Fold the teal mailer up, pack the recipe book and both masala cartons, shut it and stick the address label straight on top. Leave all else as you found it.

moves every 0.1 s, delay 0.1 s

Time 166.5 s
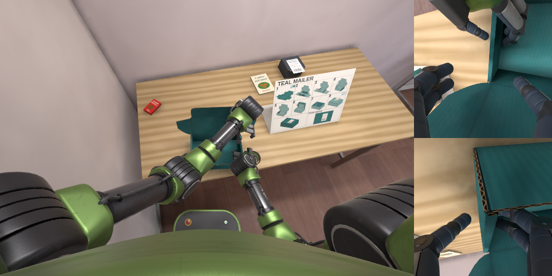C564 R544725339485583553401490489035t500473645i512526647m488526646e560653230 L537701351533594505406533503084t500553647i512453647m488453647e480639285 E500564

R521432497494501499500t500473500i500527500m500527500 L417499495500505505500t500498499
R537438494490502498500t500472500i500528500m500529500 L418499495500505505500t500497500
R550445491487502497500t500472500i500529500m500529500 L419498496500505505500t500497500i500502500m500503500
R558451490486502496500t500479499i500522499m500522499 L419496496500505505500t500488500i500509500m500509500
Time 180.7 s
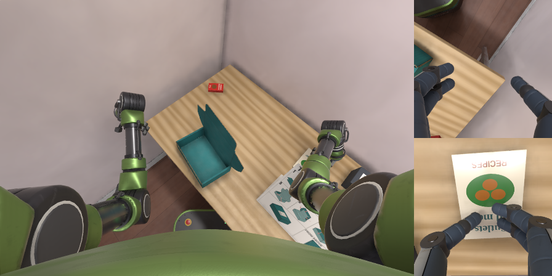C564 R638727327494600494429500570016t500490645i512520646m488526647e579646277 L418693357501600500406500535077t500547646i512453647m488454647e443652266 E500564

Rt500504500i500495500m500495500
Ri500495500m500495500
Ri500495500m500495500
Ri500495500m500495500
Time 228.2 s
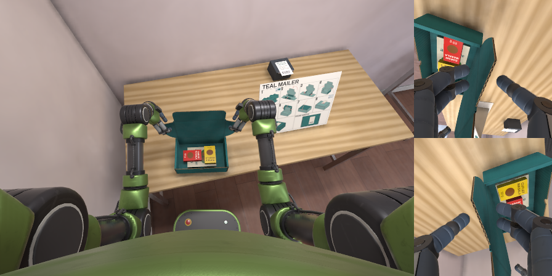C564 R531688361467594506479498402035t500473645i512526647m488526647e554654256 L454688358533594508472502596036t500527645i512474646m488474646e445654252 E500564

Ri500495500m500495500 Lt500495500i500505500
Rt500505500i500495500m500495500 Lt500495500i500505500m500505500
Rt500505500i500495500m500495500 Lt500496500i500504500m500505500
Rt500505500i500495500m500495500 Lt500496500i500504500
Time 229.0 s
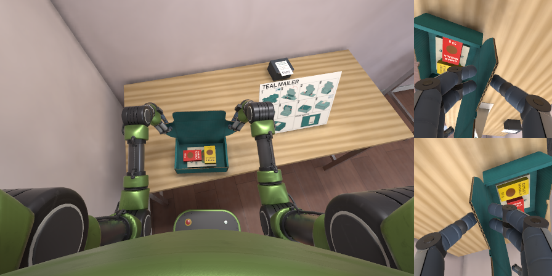C564 R530689361467594506479499402012t500485645i512514647m488515647e554654256 L455689358533594508472501596015t500516645i512484646m488485646e445654252 E500564

Rt500505500i500494500m500495500 Li500504500m500505500
Rt500505500i500494500m500495500 Lt500495500i500504500m500505500
Rt500505500i500494500m500495500 Lt500495500i500505500m500505500
Rt500501499i500499499m500498499 Lt500495500i500505500m500501500
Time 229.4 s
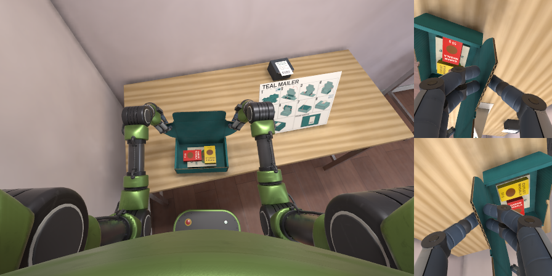C564 R530689361467594506479499402002t500490646i512508647m488510647e554654256 L455689358533594508472501596006t500512645i512488646m488489647e445654252 E500564

Rt500504497i500497498m500495497 Lt500501500i500505500
Rt500508496i500495497m500492496 Li500505500m500500499
Rt500510495i500494497m500491496 Lt500498499i500500499m500502499
Lt500493498i500502499m500505498
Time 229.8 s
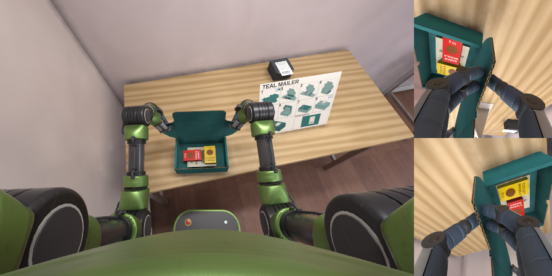C564 R530689361467594506479498402000t500491645i512506646m488509646e554654256 L455689358533594508472501596003t500511646i512493647m488489647e445654252 E500564

Rt500509496 Lt500489496i500504497m500508497
Lt500489495i500506497m500510496
R500499498 L500499498m500511496
R500499494500504500500 L501499494500496500500
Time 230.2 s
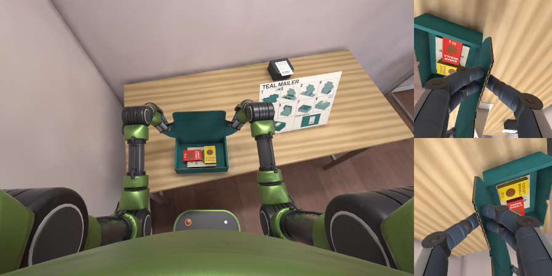C564 R530689360467594506479498402000t500491644i512505645m488510646e554654256 L455689358533594508472501596000t500508645i512494645m488490647e445654252 E500564

R499499489500510500500 L502499489500490500500t500491496i500506498
R497499484498523501500 L505499483498477498500m500510496
R495500480497536503500 L507499479497464496500
R491500477496548508500 L511500477497452492500
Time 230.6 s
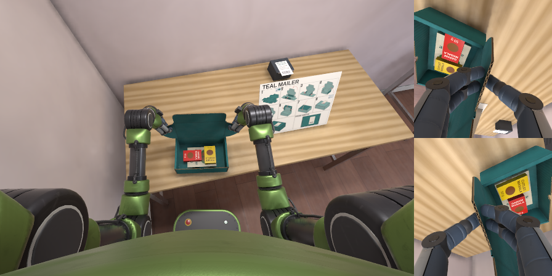C564 R530689357467594510464497407000t500491644i512505645m488509646e554654252 L455689354532594512458503591000t500508645i512495645m488490646e445654248 E500564

R488502476496554512500 L514502477497445488500
R485503477497556518500 L516503479499444482500
R485504479499555522500 L517504481501446478500m500507497
R485507479504550526500 L517507481506451474500
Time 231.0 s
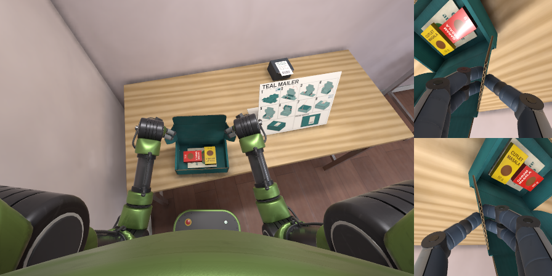C564 R527690350464590526419485443000t500491644i512506645m488507646e556654245 L459690348533590529415515551000t500509645i512494646m488493646e444654240 E500564

R487510478510543527500 L516510479512457474500
R491514476517528522500i500493497m500495498 L511514476518471479500
R496517474522514516500 L506517474523486486500i500508496m500506497
R499522472527502510500t500507498i500492497m500493497 L502522473528498492500
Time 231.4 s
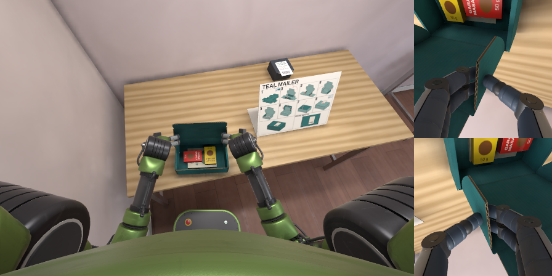C564 R523692344459574554409465479000t500492644i512507646m488508646e561653233 L464692342536574557407535514000t500508644i512492646m488492646e440652227 E500564

R501525472530496507500 L501526472531504496500
R501527474530494504500 L501528474530506498500t500493497i500509496m500509496
R500527478528493502500 L502527478528507500500
R500527481525493501500 L502527481525507501500
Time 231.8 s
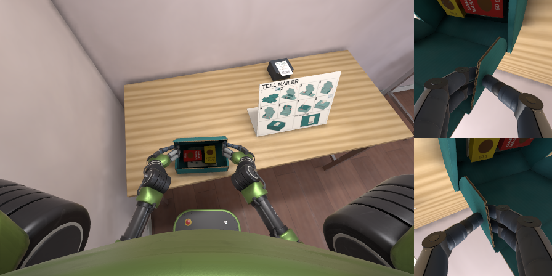C564 R524699337454549574411468466000t500492644i512507646m488509647e571648216 L463699335540549577409532527000t500507644i512492646m488490647e433645209 E500564

R499527484523494500500 L502527484523506502500
R499527486522495500500 L503527486522505501500
R499526488522496500500 L502527488522504501500
R499527490523496501500 L502528490523504501500
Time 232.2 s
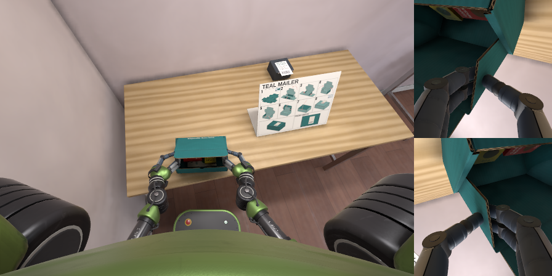C564 R524707331450528582414479454000t500492644i512507646m488509647e575646213 L463707329544528585410521539000t500507644i512492646m488490647e430643205 E500564

R499527492523496501500t500506498i500490495m500491496 L502528491523504501500
R498521494519496502500 L503522494518504500500t500494498i500511495m500511495
hold
R498498501499499501500 L502500501499502500500
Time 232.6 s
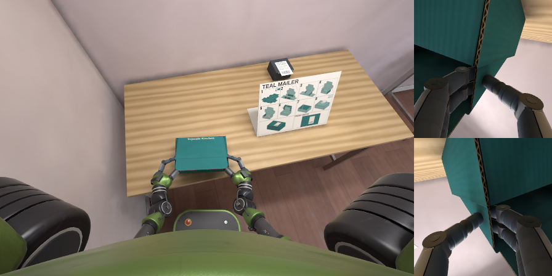C564 R524715328447507584415490447000t500492644i512507646m488509647e573649220 L464715326547508588412510546000t500507644i512492646m488491646e431647212 E500564

R499486504488501499500 L501488504489500500500
R499477507481501499500 L500479506481499500500
R498474506480501499500 L502476506480499499500
R497480504485500500500 L503481504485500499500
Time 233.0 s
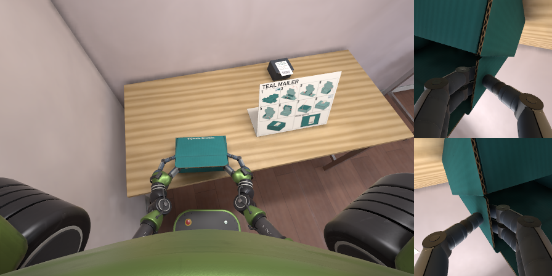C564 R524711330448518583415485450000t500492644i512507646m488509647e574648217 L463711328546518587411515544000t500507644i512492646m488491646e431645209 E500564

hold
hold
Lt500493498m500509496
L501500500
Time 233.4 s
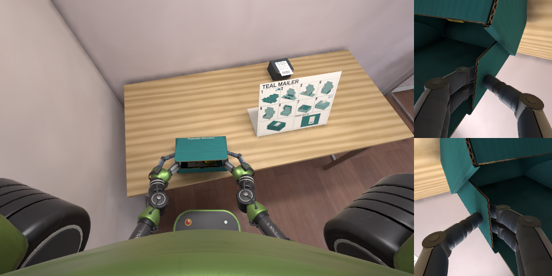C564 R524708330448526581415480452000t500492644i512507646m488508646e575646213 L464708328546526585412520542000t500508644i512492646m488491646e430643205 E500564

hold
Rt500506498m500493497 Lm500508497
Rt500503499i500495498m500497499 Lt500496499i500505498m500504499
Rt500499500i500501500m500501500 Lt500501500i500499500m500499500
Rt500498500i500502500m500502500 Lt500502500i500498500m500498500
Rt500497500i500503500m500503500 Lt500503500i500497500m500497500
Rt500496500i500504500m500504500 Lt500504500i500496500m500496500
Rt500491500i500509500m500509500 Lt500509501i500491500m500492500
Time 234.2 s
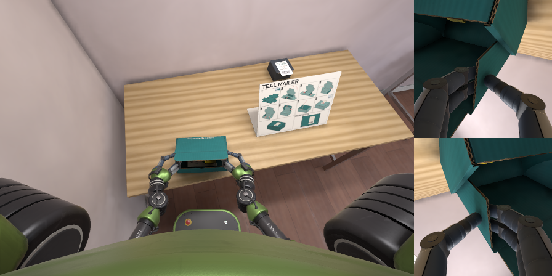C564 R523708331448526581415480452003t500489645i512509646m488510647e576646213 L464707328546526585412520542003t500510645i512490646m488490647e430643205 E500564

Rt500490501 Lt500510501
Rt500490501i500507500 Lt500510501m500494500
Rt500497501 Lt500503500i500497500
hold
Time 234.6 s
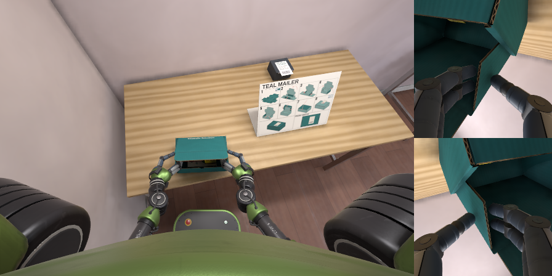C564 R523708330448526581415480452021t500479645i512517646m488518647e575646213 L464708328547526584412520542021t500520646i512483646m488483647e430643205 E500564

Rt500502500
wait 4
R500500501
L499500501
hold
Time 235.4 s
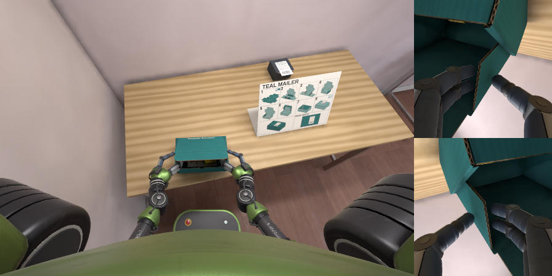C564 R523708331448526581415480452022t500480646i512519646m488519647e575646213 L464708328546526585412520542022t500521645i512481646m488481647e430643205 E500564

hold
L500500500
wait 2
R503495484 L500496488
R508489468500499499500 L499493477t500504500i500495500m500496500
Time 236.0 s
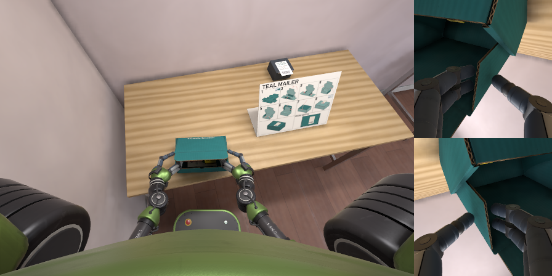C564 R523708331448526581415480452022t500480646i512519646m488519647e575646213 L464708329546526585412520542022t500521645i512481646m488481647e431643205 E500564

R518483458498496496500 L493491470501499498500t500512500i500487500m500487500
R522478459496491491500 L485491472502497495500t500520500i500479500m500479500
R506475463493486485500 L476493479503494491500t500526500i500474500m500474500
R482472466492482481500 L470495486504492488500t500528500i500472500m500472500
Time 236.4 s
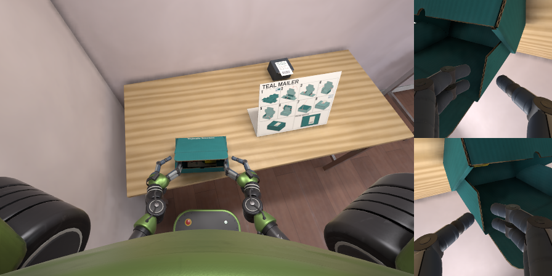C564 R528703319446530578416482449022t500480646i512519646m488519647e582639203 L462705321546525585412522541042t500530646i512471647m488471647e426639199 E500564

R461470469489478476500 L468499492505488481500t500521500i500478500m500479500
R451470469486473471500 L471501498507482472500m500487499
R446470471483469467500 L475502502509477464500
R443471475482467464500 L475502506511474460500
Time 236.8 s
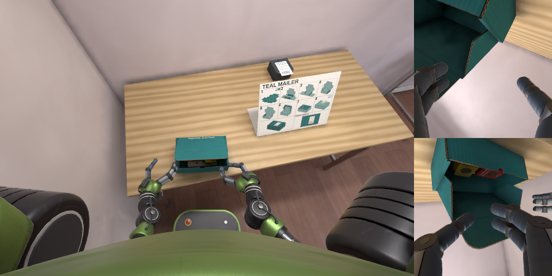C564 R519694309441553560427496432022t500480646i512519646m488519647e597634207 L452704318538511592413537532097t500558646i512444647m488444647e440637194 E500564

R441471481482466464500 L472503506511472458500
R441471489482465463500 L471504507510471456500
R441471498482465463500 L473504507510470455500
R441472506481464463500 L475503509509470455500
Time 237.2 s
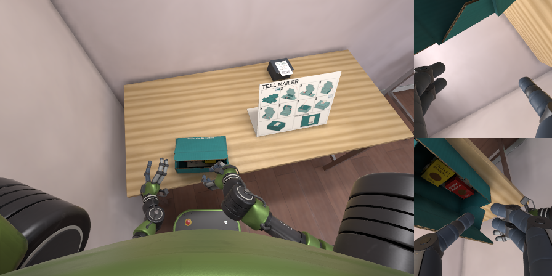C564 R502686301450581530452503412022t500480645i512519646m488519647e591644224 L444703319513490599429568516100t500559646i512442647m488442647e426641201 E500564

R445474513482467465500 L476503510509470456500
R452480517485471469500 L476503511508469456500
R464486515489478477500 L476503512507469455500
R480492509493487487500 L476503513506469455500
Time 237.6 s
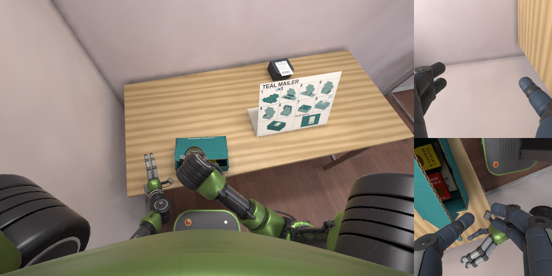C564 R483678302488599495494494400022t500480645i512519646m488519647e556654246 L433705322465484593475596507100t500559646i512442647m488442647e424644209 E500564

L476503514505469455500
L478504517504469456500
L481505520503469456500
R501500500 L486508524503468456500
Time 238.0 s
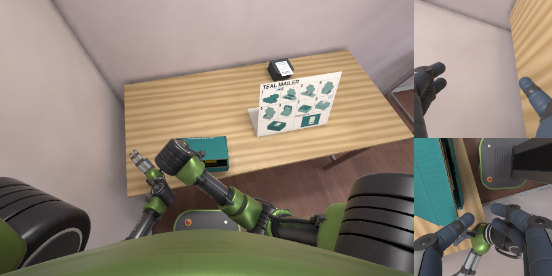C564 R478676305501599488504488401022t500480645i512519646m488519647e546654253 L425706326435503576518598511100t500559646i512442647m488442647e433646211 E500564

L494509527502468456500
L504510528502467456500
L514508527501467457500
L524506525500466457500
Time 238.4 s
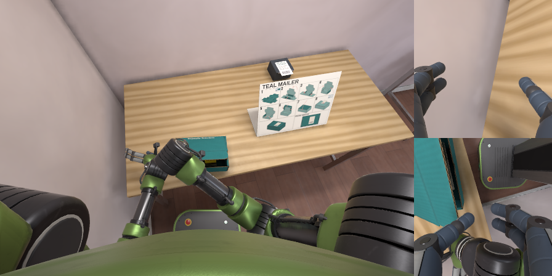C564 R478676305500599488504488401022t500480645i512519646m488519647e545654253 L420711334422544545560574531100t500559646i512442647m488442647e441651221 E500564

L530503523500467457500
L535502522499467456500
L539501521498468455500
L542499520497470454500
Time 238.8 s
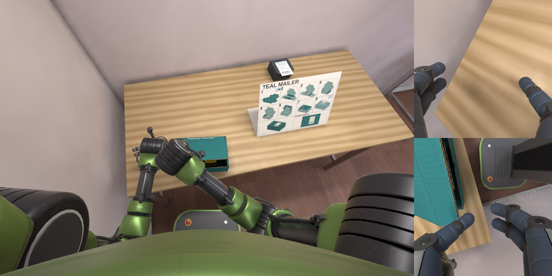C564 R478676305500599488504488401022t500480645i512519646m488519647e545654253 L429714342441579517571540558100t500559646i512442647m488442647e444654236 E500564

L546498519496472453500
L551499519495474452500
L551500516495478454500
L544504511495483459500
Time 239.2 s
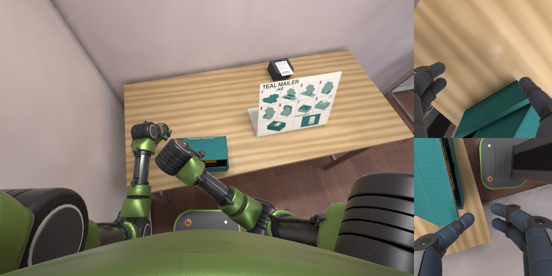C564 R478676305500599488504488401022t500480645i512519646m488519647e545654253 L446714348488599501560507580100t500559646i512442647m488442647e445654247 E500564

L532506505496488469500
L519505501497493481500
hold
hold
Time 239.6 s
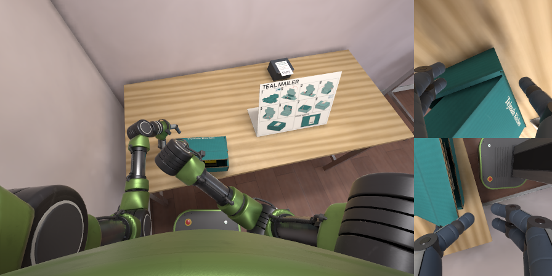C564 R478676305500599488504488401022t500480645i512519646m488519647e545654252 L459716351528596496545491589100t500559646i512442647m488442647e445654252 E500564

hold
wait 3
R501499498 L501499498
hold
hold
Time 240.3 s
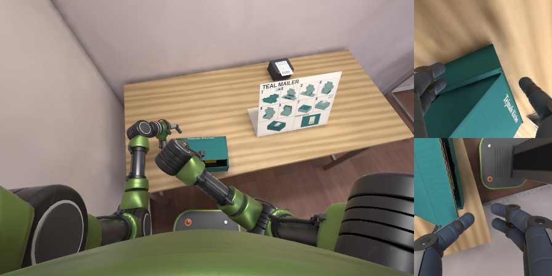C564 R478676305500599488504488401022t500480645i512519646m488519647e545654253 L459716351530595496544490589100t500559646i512442647m488442647e444654252 E500564

hold
hold
R501510502500500499500 L500511498
R501520505 L501522496501501501500
R501523506 L501528491
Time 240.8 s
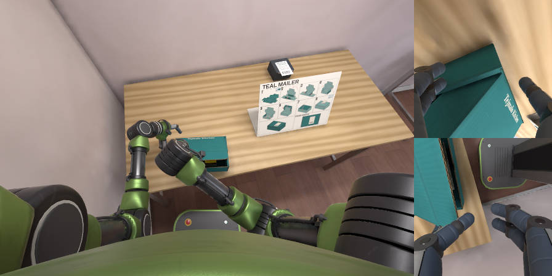C564 R478676305500599488504488401022t500480645i512519646m488519647e545654253 L459717351530595496544490589100t500559646i512442647m488442647e444654252 E500564

R501520505 L501527488
R500515503 L501518489
R500514501
R500515499502500500500
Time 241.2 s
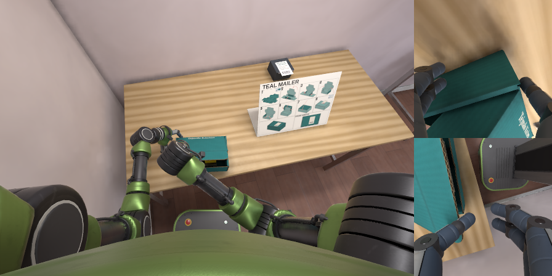C564 R478683307501599488504488401020t500482645i512519646m488519647e547654252 L460726348529596496545490589100t500559646i512442647m488442647e445654250 E500564

R501519498504500500500t500495502
R501525498507500501500t500492503 L501501498
R501530499508500501500t500489503 L501501498t500496501
R501536501510500501500t500486504 Lt500494501
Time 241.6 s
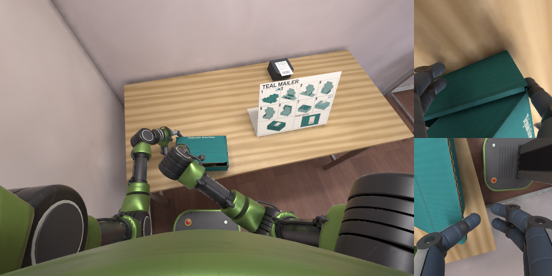C564 R478689306501600492504492400013t500489643i512519646m488519647e549654251 L459726348529596497544489589105t500564645i512442647m488442647e445654251 E500564

R501540504513500500500t500482505 L502501496499501500500t500491501
R500541510516500501500t500478506 L502501495t500488502
R499539515519500501500t500474507 Lt500485503
R499534519520500501500t500477505 Lt500484503
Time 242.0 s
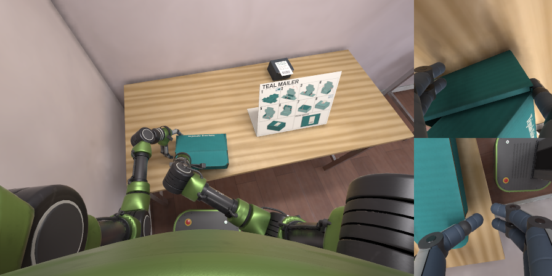C564 R478701307501600506504506400014t500488643i512519646m488519647e555654247 L459726349529596497543490590108t500567643i512442647m488442647e444654251 E500564

R499528520521500501500t500484503 Lt500486502
R499522521520499501500t500491501 Lt500487502
R499517520519499501500t500496501
R499512516515499501500t500501500
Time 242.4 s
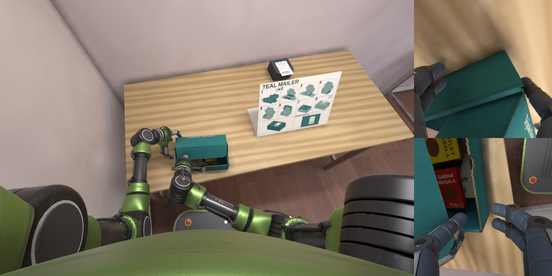C564 R478711314500596529503529404033t500468648i512519646m488519647e557654246 L459726348529596497544489589098t500557645i512442647m488442647e445654250 E500564

R499506508t500495499i500507500m500507500 Lt500493501
R500497489499500500500t500486498i500516500m500516500 Lt500494501
R502487469489500500500t500481497i500518500m500518500 Lt500495501
R503475455482500499500t500483497 Lt500496501
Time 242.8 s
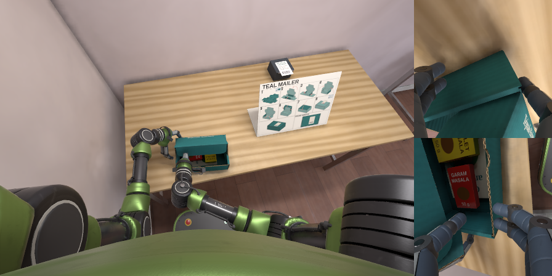C564 R477713317499592540504540409041t500466647i512524647m488524647e557654246 L459726348529596497544489589097t500556646i512442647m488442647e445654250 E500564

R503464452480500499500 Lt500497501
R502451461484500499500t500496499 Lt500498501
R501443475t500500499
R500440495496499500500t500504500 Lt500499500
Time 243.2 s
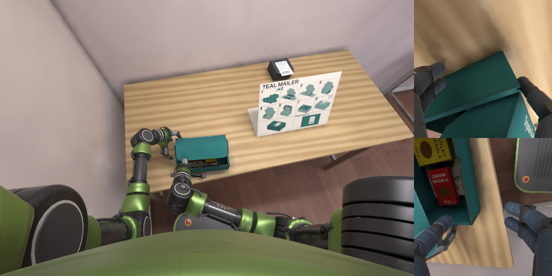C564 R478703304499597523503523403070t500450644i512537646m488537647e560654245 L459726348529596497544489589096t500555646i512442647m488442647e444654250 E500564

R501444512500499500500t500509501 Lt500500499
R503457525500500500500t500509502 Lt500501499
R507472532498500499500t500508501 Lt500502499
R509484541496500499500
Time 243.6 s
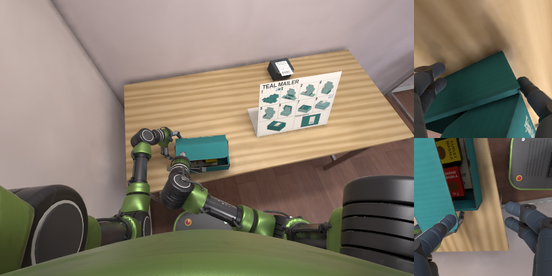C564 R478685305499598520504520402063t500457645i512537646m488537647e557654246 L460726347529596496545490589097t500556646i512442647m488442647e445654250 E500564

R509491546495500500500t500502500 Lt500502500
R506499545496500500500 Lt500502500
R503504538
R501505524
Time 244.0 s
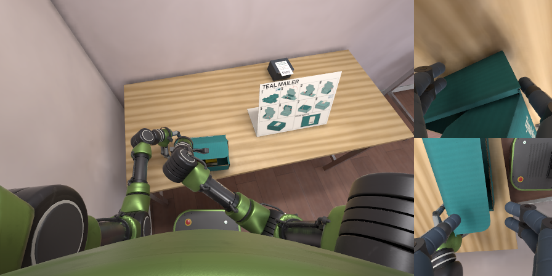C564 R481681319500599514504514401059t500461645i512537646m488537647e551654249 L460727347529596496545490589099t500558646i512442647m488442647e445654250 E500564

hold
hold
hold
hold
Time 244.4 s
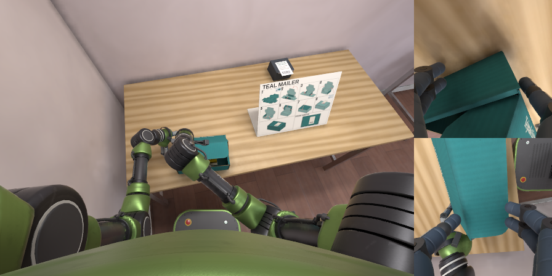C564 R481682326500599514504514401059t500461645i512537646m488537647e548654251 L460726347529596496545490589100t500559646i512442647m488442647e445654250 E500564

hold
R502501498514499501500
R503502498528499502500
R504503496538497502500
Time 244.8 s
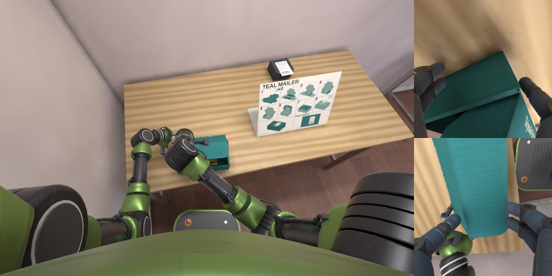C564 R481682326500599517504517402059t500461645i512537646m488537647e549654251 L460727347529596496545490589100t500559646i512442647m488442647e445654250 E500564

R503504494540497502500
R502514488532496502500
R501525485522497502500
R501531489512498501500m500501500
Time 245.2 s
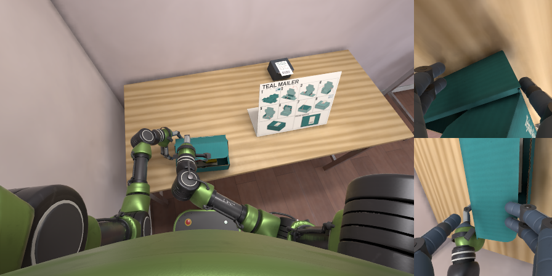C564 R482684325497583556506556417059t500461645i512537646m488537647e562654244 L459726347529596496545490589100t500559646i512442647m488442647e444654250 E500564

R500531497
R500527504502500500500m500502500
R500524508499501500500
R500521511494501500500
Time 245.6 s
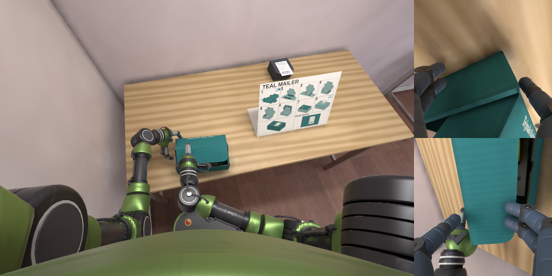C564 R482694323495576564507564424059t500461645i512537646m488537646e565654243 L460726347529596496545490589100t500559646i512442647m488442647e444654250 E500564

R499519513488500499500m500502500
R499513510489500499500
hold
hold
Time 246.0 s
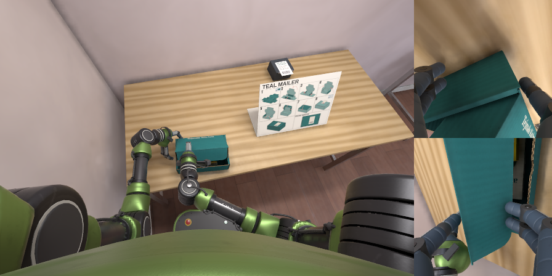C564 R481700327496582558506558419060t500461645i512538646m488538646e562654244 L460726347529596496545490589100t500559646i512442647m488442647e444654251 E500564

Rm500500501
Rm500499500
hold
R501505500498500500500m500499500
R501513500495499500500
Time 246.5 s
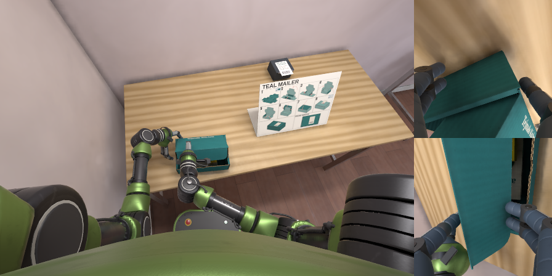C564 R481701328496584555507555417060t500461645i512538646m488539647e561654244 L460726347529596496545490589100t500559646i512442647m488442647e445654250 E500564

R501520500492499500500m500499500
R500522500493499499500
R500520500493500499500
R500517501492500499500
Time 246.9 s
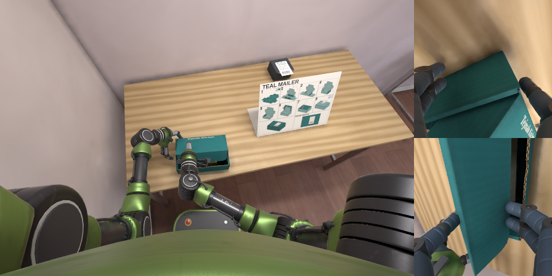C564 R481706328496587549508549413061t500460645i512539646m488539646e560654244 L460726347529596496545490589100t500559646i512442647m488442647e445654250 E500564

R500514501492500500500
R500512501493500500500t500506500i500496500m500496500
R502509499488500499500t500503500i500498500m500498500
R505506496480500498500t500499500i500499500m500499500
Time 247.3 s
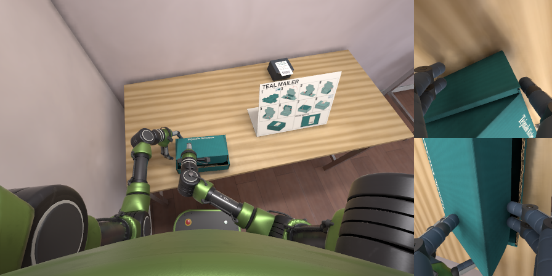C564 R481711328497591541508542409063t500459645i512540647m488540647e558654245 L460726348529596496545490589100t500559646i512442647m488442647e445654251 E500564

R506505494474500497500t500496500i500502500m500502500
R505505493473500497500
R503507494474500498500
R502508495476500498500
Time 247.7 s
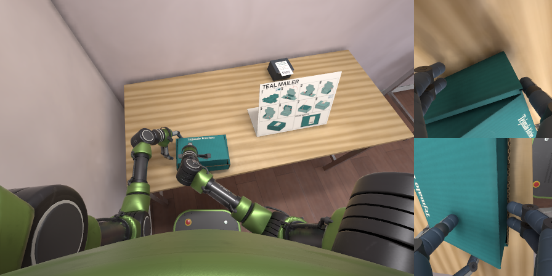C564 R482713326499597522508522403065t500457645i512540647m488540647e554654248 L460726347529596496545490589100t500559645i512442647m488442647e445654251 E500564

R502508497477500498500
R501508499478500498500t500502501
R501507499482500498500t500503501
R501504499489500499500t500504501
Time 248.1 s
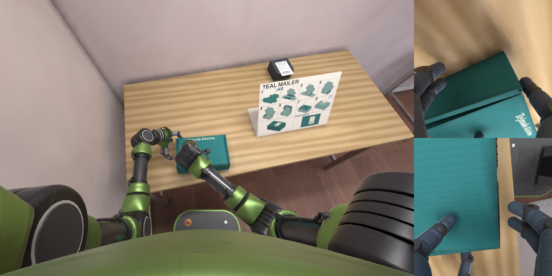C564 R483716324501600492508492401069t500455645i512541647m488541647e548654253 L460726347529596496545490589100t500559645i512442647m488442647e445654250 E500564

hold
hold
R501504497498500500500t500504500
hold
Rt500505500
